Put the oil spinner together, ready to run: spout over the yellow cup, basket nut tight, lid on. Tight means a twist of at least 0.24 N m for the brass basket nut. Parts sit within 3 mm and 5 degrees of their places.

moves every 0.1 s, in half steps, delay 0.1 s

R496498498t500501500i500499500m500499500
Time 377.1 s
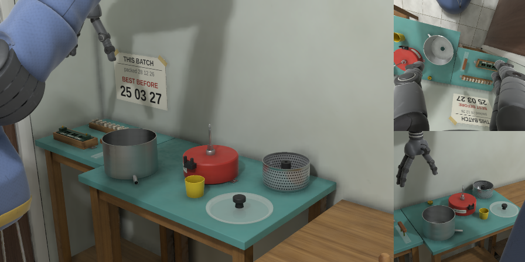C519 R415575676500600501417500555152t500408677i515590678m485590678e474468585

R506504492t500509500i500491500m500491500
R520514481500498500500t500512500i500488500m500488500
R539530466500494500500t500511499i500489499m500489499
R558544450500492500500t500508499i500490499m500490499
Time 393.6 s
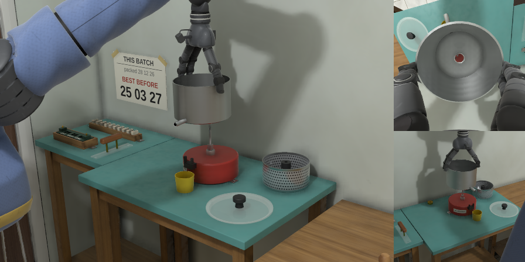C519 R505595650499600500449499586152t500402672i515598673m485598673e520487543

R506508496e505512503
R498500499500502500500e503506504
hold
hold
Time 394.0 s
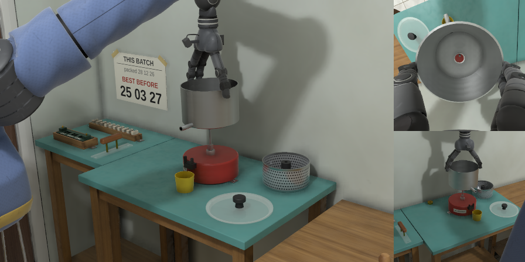C519 R509598649500600500454500589152t500402672i515598673m485598673e522489543

R498494499501500498500
hold
R496502498
R496522500499500502500
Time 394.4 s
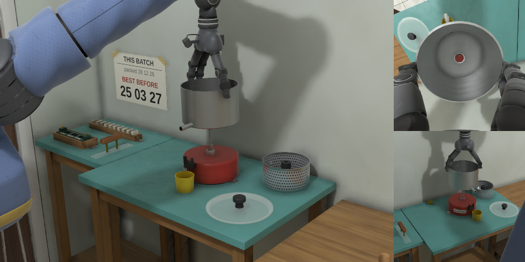C519 R509598649500600500454500589152t500402672i515598673m485598673e522489543

R496542500
R497556501
R496562498e514538511
R497562496e514538511
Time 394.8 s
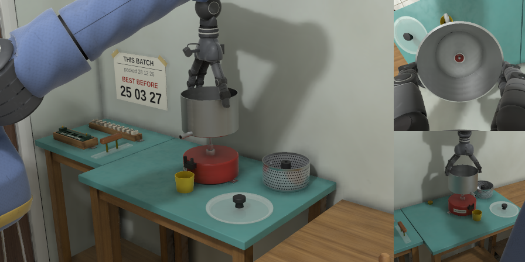C519 R509607649499600500454500589152t500402672i515598673m485598673e524494545

R495554497e513534511
R496542498502500501500e511528510
R496530500e507522508
R498522499e505520507
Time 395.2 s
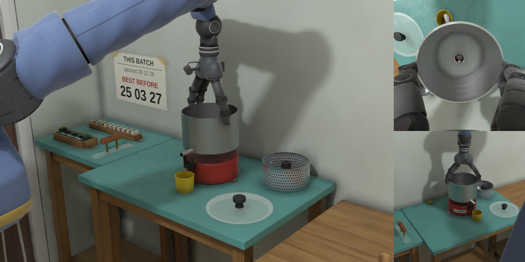C519 R508620649499600500454500589152t500402672i515598673m485598673e526500547

R496518498e505518507
R496516498e505518507
R496510498e504514506
R498504499e502510505
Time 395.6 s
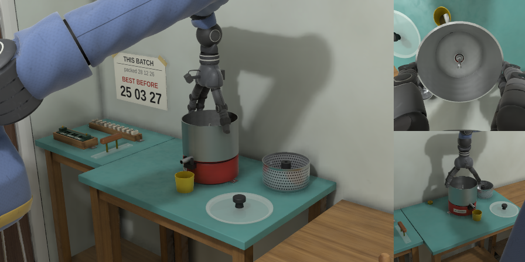C519 R508625649499600500454499589152t500402672i515598673m485598673e527503547

hold
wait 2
R498494499
hold
hold
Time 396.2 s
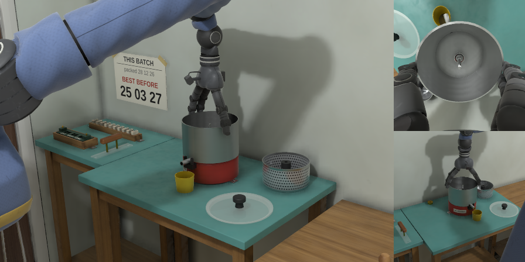C519 R509626649498600501454499589152t500402672i515598673m485598673e528504547

hold
hold
Rt500523509i500482507m500483507
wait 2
R496496498t500516506i500487505m500488505
Rt500504502i500496502m500496502
Rt500499499i500501499m500501499
Rt500498499i500502499m500502499
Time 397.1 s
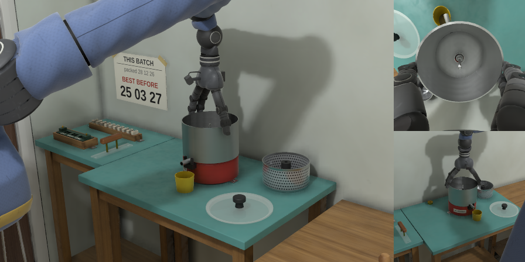C519 R509626649498600501454499589152t500401672i515599673m485599673e528504547

Rt500497498i500503498m500503498
Rt500496497i500504497m500504497
R497498501t500492494i500507495m500506495
Rt500494496
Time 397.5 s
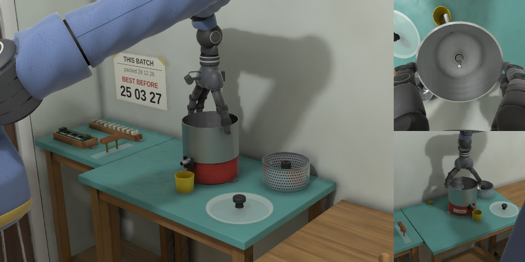C519 R509625649498600500454499589152t500397669i515602670m485603670e527504547

Rt500496497m500504497
Rt500498499m500502499
R498492499t500503503i500495504m500497503
R498476499t500510507i500488508m500489508
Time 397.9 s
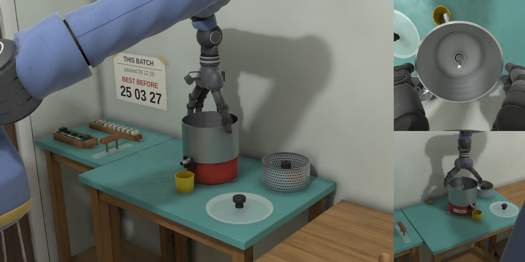C519 R509626649498600500454499589152t500391665i515607667m485608667e527504547

R504458495500496500500t500512508i500488508m500488508
R531448486500486500500t500512508i500488508m500487508
R564450473500478500500t500510505i500501500m500488505e503480466
R592468462500470500500t500510503i500503498m500489503e507484459
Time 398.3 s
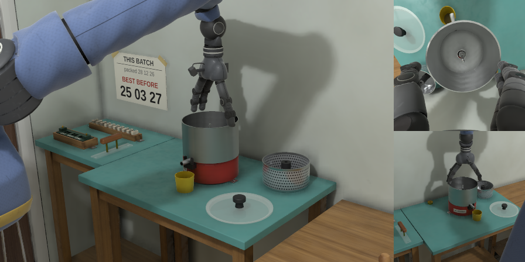C519 R513618647499600500449499586152t500404675i515595676m485594676e527501544

R602486459500464500500t500508501m500490501e510494461
R607494459499462497500m500487500e510500465
R607494459499464497500t500503500m500488500e509500469
R605492458501464498500t500507500m500488500e512508470
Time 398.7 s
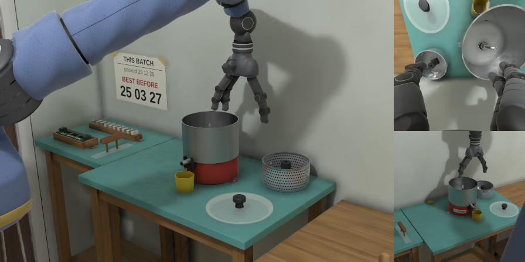C519 R535615639499600500429499570152t500414677i515599673m485578678e529498535

R605492458501464498500t500510500m500488500e521526470
R603498457501464498500t500509500m500488500e520530477
R595514460499462497500t500506500m500488500
R562550473499462497500t500505500m500488500e519546498
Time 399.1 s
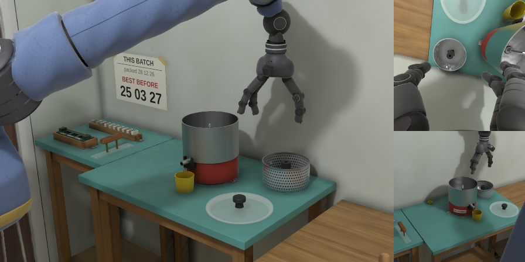C519 R558615630498600501413498549134t500424677i515599673m485564678e532501527

R530586488499464497500t500504500m500488500e526568506
R509606495499466497500t500505500m500488500e530586508
R499600497501468498500t500505500m500488500e525578508
R495576497501474498500t500505500m500488500e515556510
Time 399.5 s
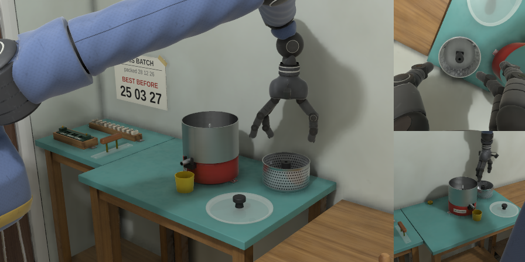C519 R565633628499600499403499524121t500430677i515599673m485549678e537512527

R494546499501482498500t500505500m500488500
R496520500t500505500m500495500
R496506498t500505500m500495500
Rt500505500m500496500
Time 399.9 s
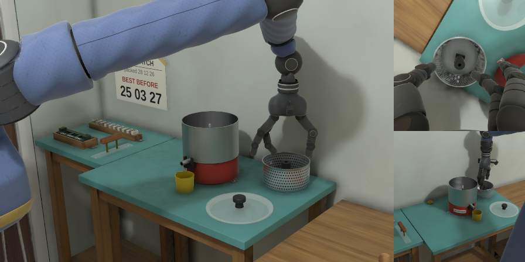C519 R565643628500600499401500514110t500436677i515599673m485538678e539519528

Rt500505500
Rt500505500m500498500
Rt500505500
R497494501t500504500
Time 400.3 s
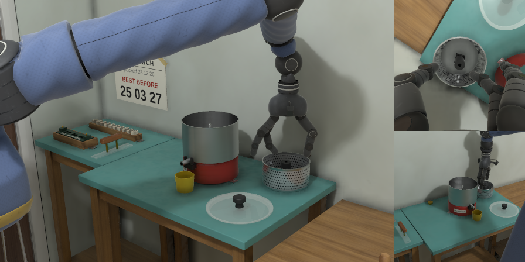C519 R565643628500600500401500514102t500442677i515599673m485535678e539520528

R497492501t500504500
Rt500504500
hold
Rt500503500
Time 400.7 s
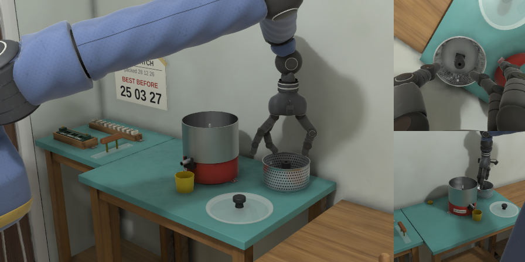C519 R565642628500600500401500514097t500447677i515599673m485534678e539519528

hold
Rt500502500
hold
Rt500492500i500498501m500498500
Rt500504499i500488505m500492498
Rt500503500i500492505m500501500
Ri500490504
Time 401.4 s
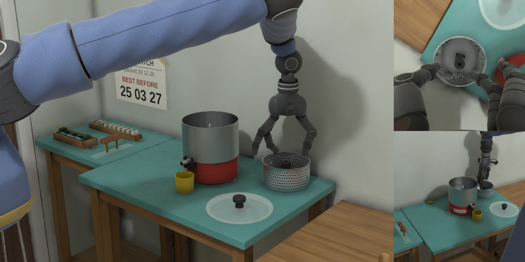C519 R565642628500600500401500514091t500449677i515593676m485530677e539519528

Rt500507500i500489501m500504501
Rt500510500i500488500
Rt500501499i500489499m500511500
Rt500497500i500489500
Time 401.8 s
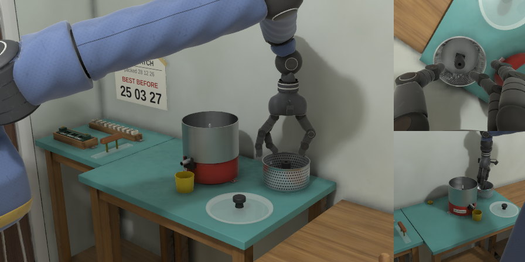C519 R565642628500600500401500514077t500458677i515579678m485534678e539519528

Ri500488500
Ri500488500m500504500
Ri500488500
Ri500488500
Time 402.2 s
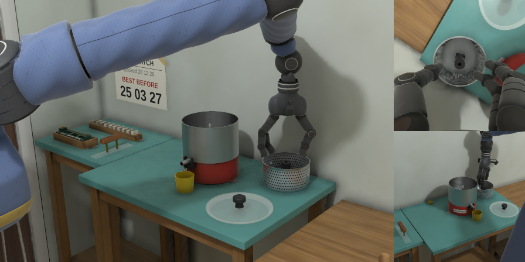C519 R565642628500600500401500514079t500453677i515565678m485545678e539519528

Ri500488500
Ri500488500
Rt500502500i500499500m500499500
Rt500505499i500499500m500496500
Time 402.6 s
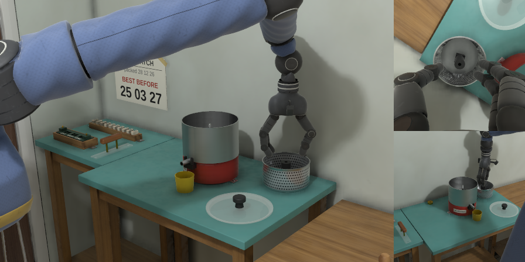C519 R565642628500600500401500514072t500453677i515551678m485545678e539519528

R496498500t500503500i500494500m500497500
R497508501t500510500i500488500m500490500e505524503
R499522502t500511500i500488500m500488500e511544501
R502540501t500512500i500488500m500488500
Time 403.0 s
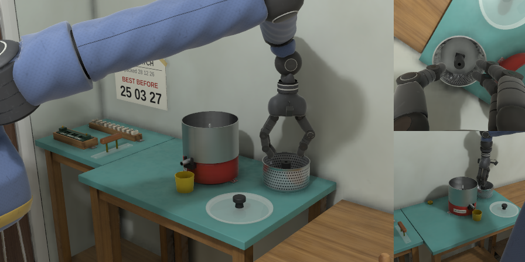C519 R565644628500600500401500514058t500461677i515544678m485539678e539521528

R499548502t500505500i500488500m500495500
R496542503t500501500i500499500
R496528500t500506499i500497499m500495499
R496512498t500502500i500495500m500498500
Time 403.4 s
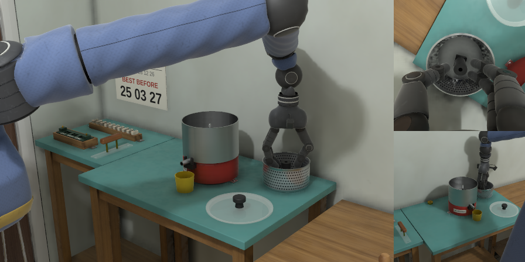C519 R565653629500600499401500514042t500468677i515535678m485531678e541528530

Rt500505499i500494499m500496499
Rt500498500i500499500m500500501
Rt500501500i500499500m500499500
Rt500505499i500496499m500496499
Rt500504500i500496500m500495500
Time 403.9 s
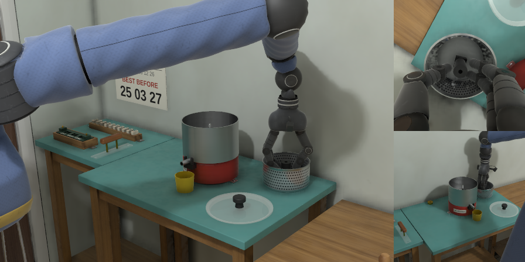C519 R565654629500600500401500514035t500471676i515530678m485528678e541529530

R496498498t500503501i500496501
Rt500502501i500497501m500497501
Rt500504500i500496500m500496500
Rt500505500i500495500m500495500
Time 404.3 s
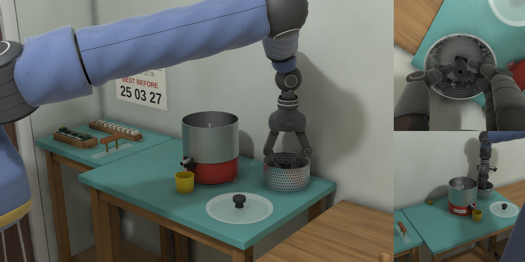C519 R565655629500600500401500514026t500476676i515526678m485523678e541529529

Rt500499500i500495500m500495500
Ri500495500m500501500
Rt500503499i500498499m500498499
R498496499t500510497i500495498m500494498
Rt500511497i500494498m500493498
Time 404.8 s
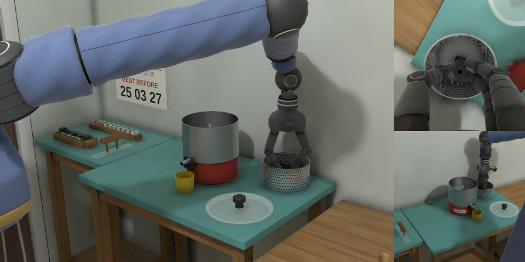C519 R565655629500600500401500514021t500477677i515521678m485520678e541529529

Rt500511496i500493497m500492497
Ri500492497m500491497
hold
hold
